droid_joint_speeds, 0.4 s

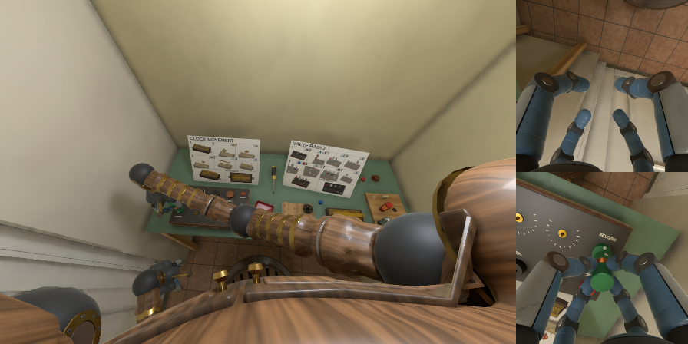R joints -48 39 -11 63 7 -101 6, 514 343 170, 1 1 -100, 62 78 1, 26, tips 0 -23 178, 23 0 178, -1 23 178, -22 -1 178. L joints 4 -47 14 129 4 -72 28, 214 392 35, 15 16 -98, -72 -66 -22, 59, tips 0 40 179, 39 0 179, 0 -39 179, -39 0 179. Torso joints 559. Base. Camera 101 -9 991, 53 -10 -84, -19 -98 0

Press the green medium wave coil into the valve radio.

[0.00, 0.00, 0.00, -0.08, 0.00, 0.08, -0.01, 0.95, 0.000, 0.000, 0.000, 0.000, 0.000, 0.000, 0.000, 0.000, 0.000, 0.000, 0.000, 0.000, 0.00, 0.01, 0.00, 0.00, 0.00, -0.01, 0.00, 0.69, 0.000, 0.000, 0.000, 0.000, 0.000, 0.000, 0.000, 0.000, 0.000, 0.000, 0.000, 0.000, 0.000, 0.000, 0.000, 0.000]
